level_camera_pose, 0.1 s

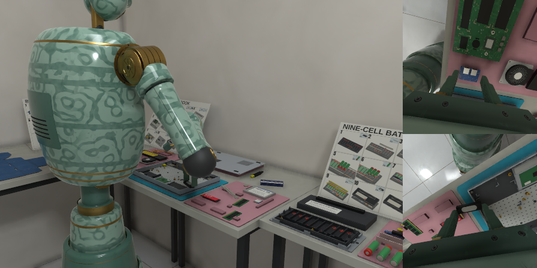R -36 444 1173, 0 100 0, -48 0 88, 55. L -324 456 1462, 0 100 0, 70 -1 71, 51. Base. Camera 506, 0 22 97, 100 -1 0
R491611543500600500452500588055 L419614615500600500570499571051 B500500500

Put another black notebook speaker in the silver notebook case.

R481611549500600500433500574045
